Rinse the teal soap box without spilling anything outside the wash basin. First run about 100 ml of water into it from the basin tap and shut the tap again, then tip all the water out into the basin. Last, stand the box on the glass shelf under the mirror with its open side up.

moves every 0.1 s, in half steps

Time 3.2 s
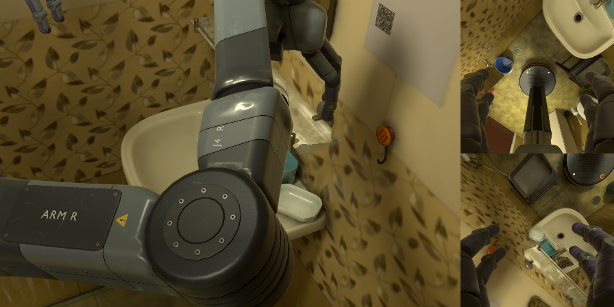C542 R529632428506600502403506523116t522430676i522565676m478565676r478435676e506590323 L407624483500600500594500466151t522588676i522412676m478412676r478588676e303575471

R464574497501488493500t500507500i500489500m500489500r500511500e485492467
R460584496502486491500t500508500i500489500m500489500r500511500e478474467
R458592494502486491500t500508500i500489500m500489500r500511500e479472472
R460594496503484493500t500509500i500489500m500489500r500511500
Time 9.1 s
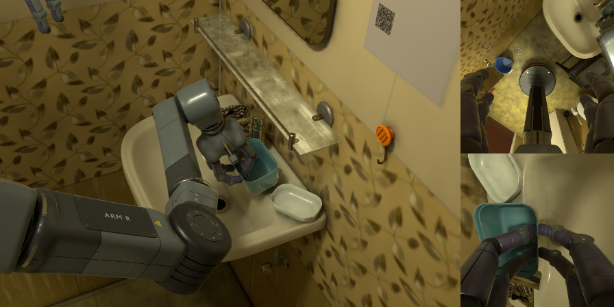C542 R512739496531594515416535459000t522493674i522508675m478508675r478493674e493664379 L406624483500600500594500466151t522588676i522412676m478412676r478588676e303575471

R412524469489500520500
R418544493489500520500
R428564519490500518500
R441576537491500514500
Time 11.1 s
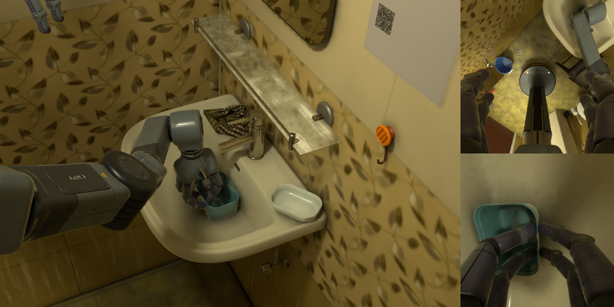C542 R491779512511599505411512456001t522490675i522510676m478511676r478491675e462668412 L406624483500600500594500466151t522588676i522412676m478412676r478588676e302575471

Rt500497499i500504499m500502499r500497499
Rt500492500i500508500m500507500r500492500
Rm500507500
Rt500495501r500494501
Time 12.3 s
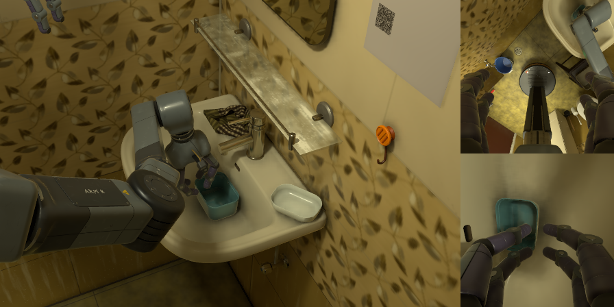C542 R488761510518598506419518445017t522482676i522519676m478518676r478482676e474669402 L407624483500600500594500466151t522588676i522412676m478412676r478588676e303575471

R479458491497468485500
R481460492495466483500
R485460493495466483500
R488458496495468483500
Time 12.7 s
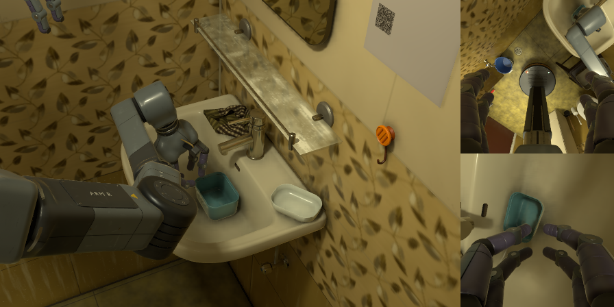C542 R485752508528595510438526426017t522482676i522519676m478518676r478482676e480668397 L406624483500600500594500466151t522588676i522412676m478412676r478588676e303575471

R494460498493470484500
R499460502491470482500
R505458507490470481500
R506460508488472480500
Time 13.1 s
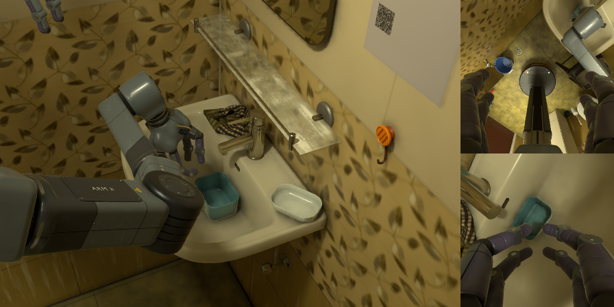C542 R485743509539591511461527412017t522482676i522519676m478518676r478482676e483664397 L406624483500600500594500466151t522588676i522412676m478412676r478588676e303575471

R512460510486472479500
R516462513485472480500
R517460514487474481500
R517460514486474479500
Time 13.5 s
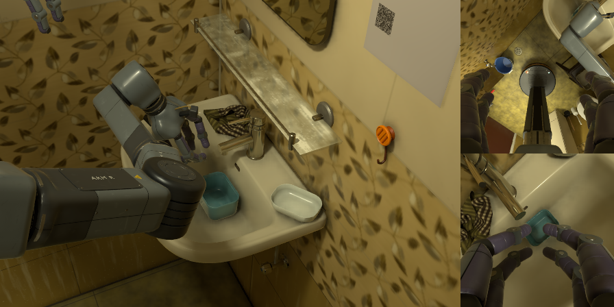C542 R489734512550586511485522404017t522482676i522519676m478518676r478482676e484660401 L406624483500600500594500466151t522588676i522412676m478412676r478588676e303575471

R518462512486474479500
R518462512486474479500
R520460514486472479500
R517460514487472481500
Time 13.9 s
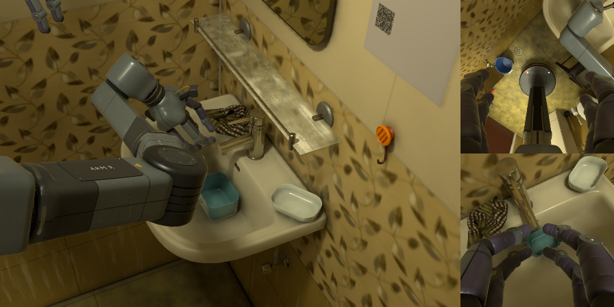C542 R494725515561578514509511401017t522482676i522519676m478518676r478482676e485655403 L406624483500600500594500466151t522588676i522412676m478412676r478588676e303575471

R518462512487476481500
R518468510488478483500
R514474509491482485500
R509482505493486489500
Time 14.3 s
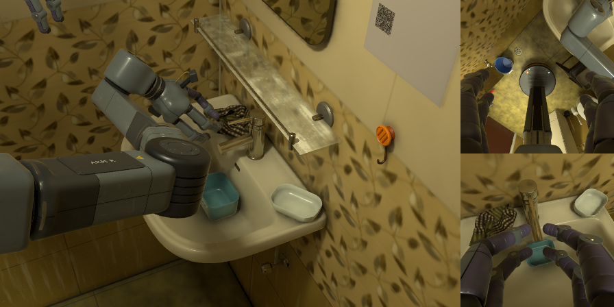C542 R497718517567572518525501403017t522482676i522519676m478518676r478482676e487652404 L406624483500600500594500466151t522588676i522412676m478412676r478588676e303575471

R503488503497492495500
R502496501
R500500500
hold
Rt500502500i500498500m500498500r500502500
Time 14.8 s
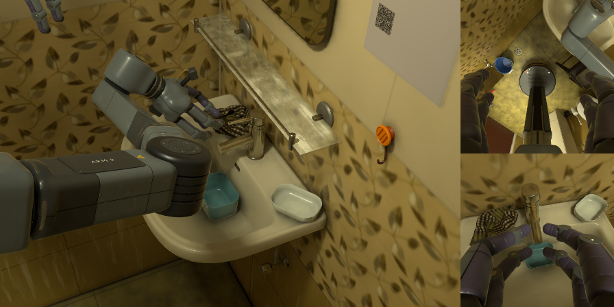C542 R498717517568571519527500404017t522482676i522519676m478518676r478482676e487651404 L406624483500600500594500466151t522588676i522412676m478412676r478588676e303575471

R511502506t500504500i500495500m500496500r500505500
R526504513
R536506516500502500500t500504500i500495500m500496500r500505500
R540508517t500504500i500495500m500496500r500505500
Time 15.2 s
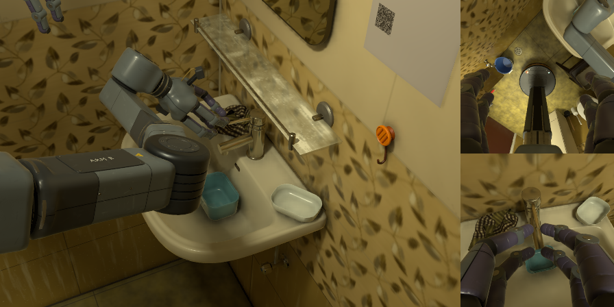C542 R502718520568571518526500404008t522486675i522514676m478514676r478487676e486650405 L406624483500600500594500466151t522588676i522412676m478412676r478588676e303575471

R537504515t500504500i500495500m500496500r500505500
R532500511t500504500i500495500m500496500r500505500
R528498507t500504500i500495500m500496500r500505500
R525498505t500504500i500496500m500496500
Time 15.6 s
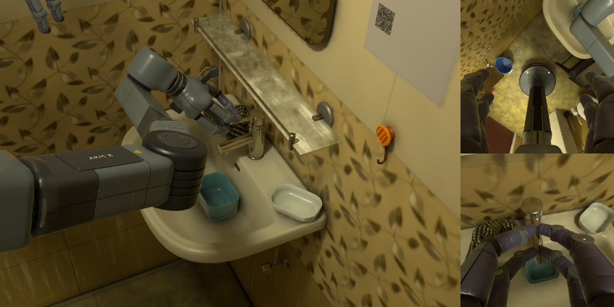C542 R510719522568571518526499403000t522491676i522509676m478510676r478492676e486650407 L406624483500600500594500466151t522588676i522412676m478412676r478588676e303575471

R515498504t500501500i500497499m500498499r500503499
Rt500507497i500488495m500489496r500511495
Rt500504498i500493497m500494498r500506497
Rr500506498
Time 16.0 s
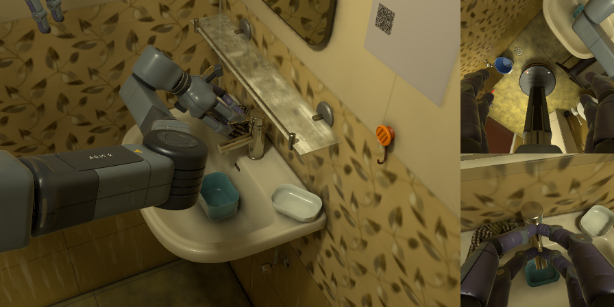C542 R512718523568571518526500404000t522492676i522507676m478509676r478493676e486649407 L406624483500600500594500466151t522588676i522412676m478412676r478588676e303575471

hold
Rt500503499i500495498m500495498r500505498
Rm500496498
R497504500
R494512501
R493514499t500503498i500496498
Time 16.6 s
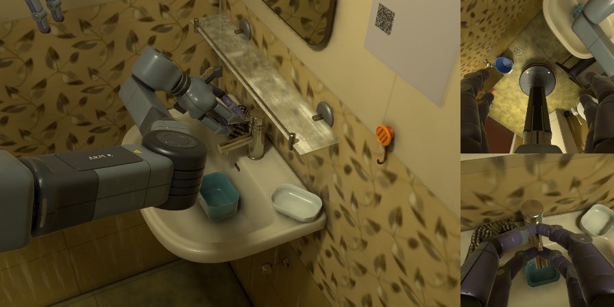C542 R512720523568571518526500404000t522492676i522507676m478509676r478494676e485650407 L406624483500600500594500466151t522588676i522412676m478412676r478588676e303575471

R494512501
R496506502r500504498
R497504500t500502499m500496498
hold
